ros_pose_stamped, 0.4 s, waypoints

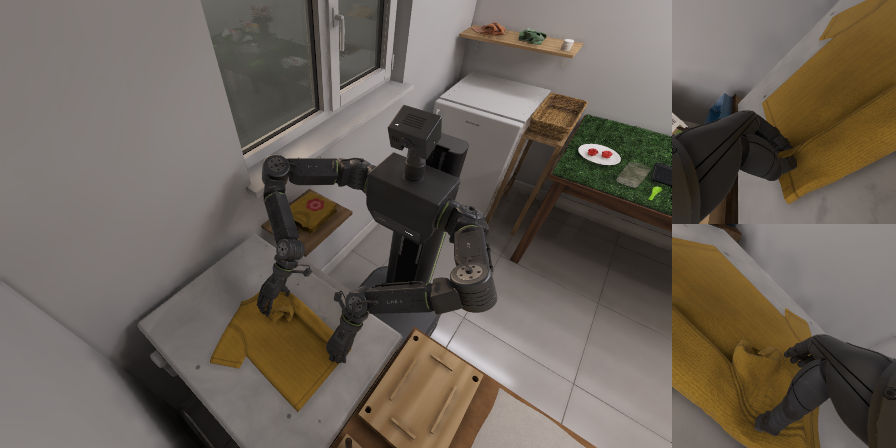R 581 -166 876, 6 0 -100, 100 1 6, 81, tips 13 -7 103, 18 89 104, 3 89 105, -11 90 102, -24 88 86. L 581 90 870, 0 0 -100, -100 -1 0, 3, tips 13 -32 104, 18 -47 106, 4 -48 105, -11 -47 103, -25 -49 93. Base. Camera 876 364 1843, -52 -45 -72, -63 77 -3
right_pose: {position: {x: 0.5809, y: -0.1661, z: 0.8756}, orientation: {x: 0.705, y: 0.709, z: 0.021, w: 0.021}}
right_gripper: {position: 0.0806}
right_thumb: {thumb_x: 0.0132, thumb_y: -0.0066, thumb_z: 0.1028}
right_index: {index_x: 0.0176, index_y: 0.0890, index_z: 0.1043}
right_middle: {middle_x: 0.0028, middle_y: 0.0891, middle_z: 0.1052}
right_ring: {ring_x: -0.0109, ring_y: 0.0897, ring_z: 0.1017}
right_little: {little_x: -0.0239, little_y: 0.0881, little_z: 0.0856}
left_pose: {position: {x: 0.5813, y: 0.0903, z: 0.8700}, orientation: {x: 0.709, y: -0.705, z: 0.001, w: 0.001}}
left_gripper: {position: 0.0031}
left_thumb: {thumb_x: 0.0131, thumb_y: -0.0318, thumb_z: 0.1041}
left_index: {index_x: 0.0179, index_y: -0.0474, index_z: 0.1060}
left_middle: {middle_x: 0.0038, middle_y: -0.0476, middle_z: 0.1051}
left_ring: {ring_x: -0.0108, ring_y: -0.0470, ring_z: 0.1027}
left_little: {little_x: -0.0246, little_y: -0.0486, little_z: 0.0930}
base: {forward: 0.0000, left: 0.0000, turn_left: 0.000}

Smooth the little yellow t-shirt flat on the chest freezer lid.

right_pose: {position: {x: 0.5858, y: -0.1650, z: 0.8959}, orientation: {x: 0.705, y: 0.709, z: 0.013, w: 0.012}}
right_gripper: {position: 0.0617}
right_thumb: {thumb_x: 0.0130, thumb_y: 0.0067, thumb_z: 0.1043}
right_index: {index_x: 0.0176, index_y: 0.0787, index_z: 0.1054}
right_middle: {middle_x: 0.0034, middle_y: 0.0788, middle_z: 0.1052}
right_ring: {ring_x: -0.0109, ring_y: 0.0777, ring_z: 0.1017}
right_little: {little_x: -0.0228, little_y: 0.0808, little_z: 0.0893}
left_pose: {position: {x: 0.5943, y: 0.0903, z: 0.8722}, orientation: {x: 0.709, y: -0.705, z: 0.001, w: 0.000}}
left_gripper: {position: 0.0226}
left_thumb: {thumb_x: 0.0125, thumb_y: -0.0218, thumb_z: 0.1042}
left_index: {index_x: 0.0177, index_y: -0.0567, index_z: 0.1052}
left_middle: {middle_x: 0.0038, middle_y: -0.0566, middle_z: 0.1051}
left_ring: {ring_x: -0.0107, ring_y: -0.0572, ring_z: 0.1022}
left_little: {little_x: -0.0237, little_y: -0.0581, little_z: 0.0921}
